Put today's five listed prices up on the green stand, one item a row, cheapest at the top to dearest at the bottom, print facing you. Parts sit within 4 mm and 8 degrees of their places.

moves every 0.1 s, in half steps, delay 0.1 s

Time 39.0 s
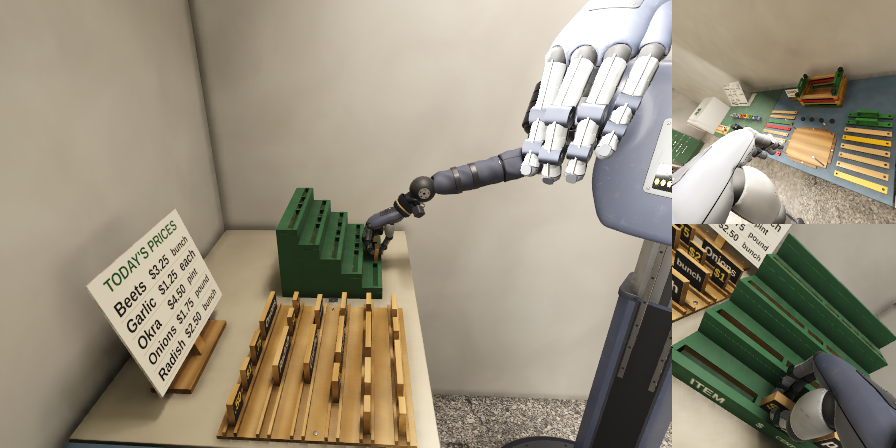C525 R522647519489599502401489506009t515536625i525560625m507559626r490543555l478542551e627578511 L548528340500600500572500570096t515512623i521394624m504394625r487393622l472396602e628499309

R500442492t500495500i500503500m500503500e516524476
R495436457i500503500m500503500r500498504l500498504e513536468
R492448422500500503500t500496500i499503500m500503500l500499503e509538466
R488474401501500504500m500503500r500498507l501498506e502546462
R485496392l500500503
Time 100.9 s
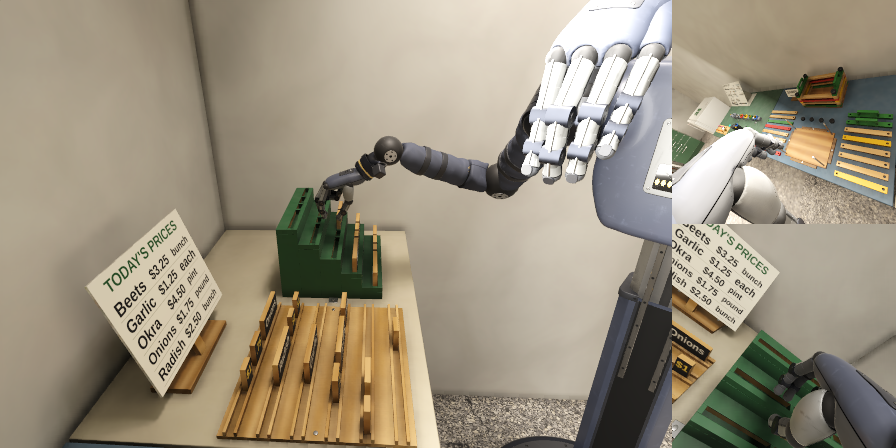C525 R490611500477597502403477508022t514528625i524566626m507566625r490540564l479539559e600593506 L548528340500600500572500570096t515512623i521394624m504394625r487393622l472396602e628499310

R474512400r500500502
R471518403499500493500
R468526403499498490500
R464536410499498487500
R459546417498500483500
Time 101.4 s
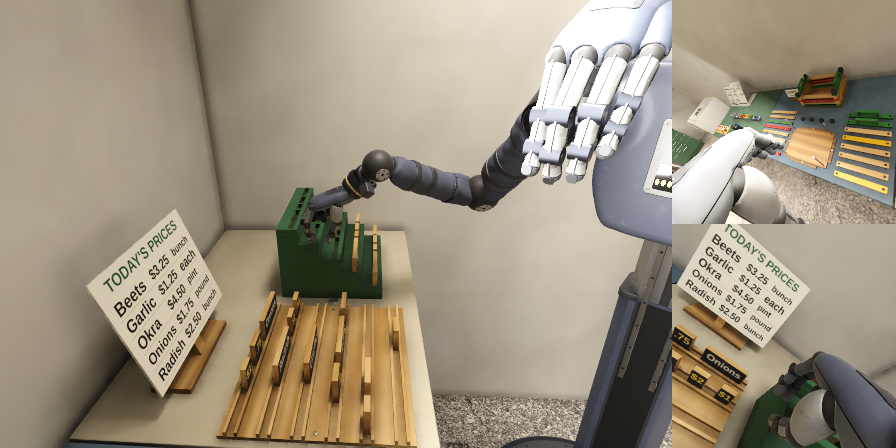C525 R482615473483598501402483508023t514528625i524566626m507566625r490540566l479539559e585598499 L548528340500600500572500570096t515512623i521394624m504394625r487393622l472396602e628499309

R455556424498500480500
R453564431499500482500
R455568438499500487500
R459568442499500493500
R470562454
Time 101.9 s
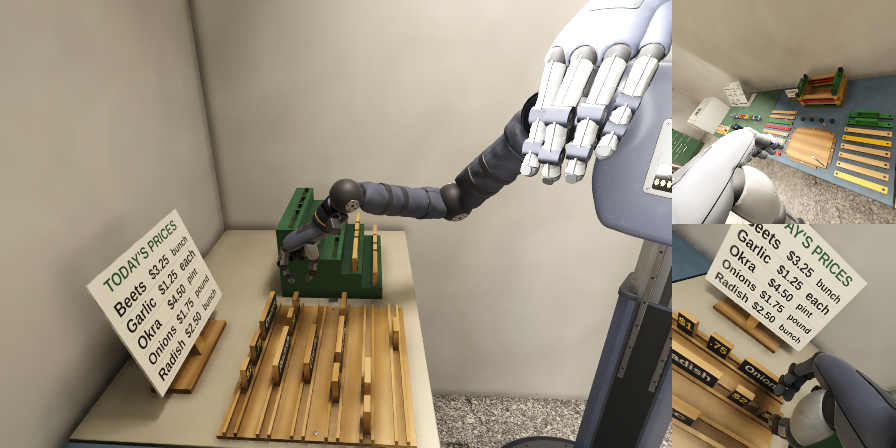C525 R471631453498600500400498508023t514528625i524566626m507566625r490540566l479539559e566600488 L548528340500600500572500570096t515512623i521394624m504394625r487393622l472396602e628499309

R482552470
R493530487
hold
hold
hold
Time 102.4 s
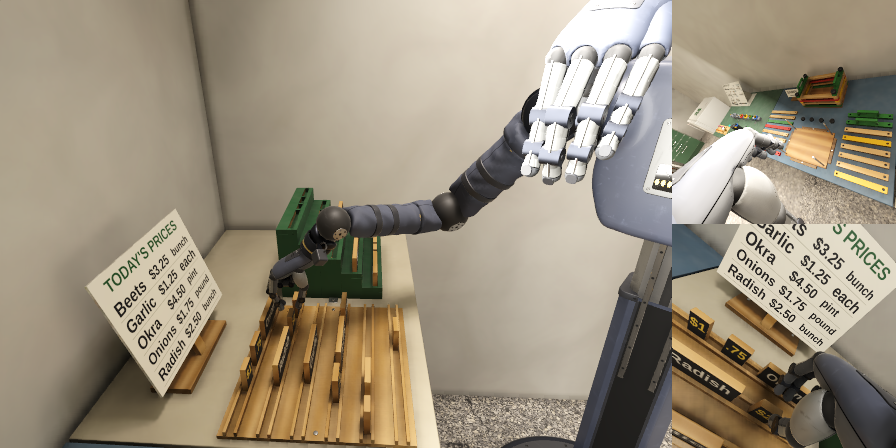C525 R466641446500600500400500508023t514528625i524566626m507566625r490540566l479539559e562603481 L548528340500600500572500570096t515512623i521394624m504394625r487393622l472396602e628499309

R500524500
R500546500t501506500i500495500m500496500
R500546500i500494500m500495500
R500530500500500500500t501506500i500494500m500495500
Rt500506500i500494500m500495500
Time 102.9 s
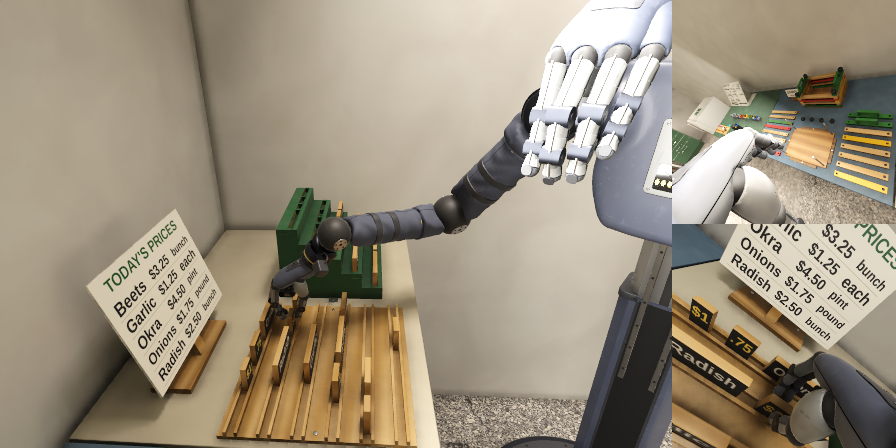C525 R466649446500600500400500508016t515532625i524562626m507563625r490540566l479539559e563604480 L548528340500600500572500570096t515512623i521394624m504394625r487393622l472396602e628499309

R503504500t500505500i500494500m500495500
Rt500501500i500498500m500495500
R500500500t500506498i499496499m500498499
Rt501513495i498495497m499497497r500500497l500501498
Rt501518494i498493497m499496497l501500497
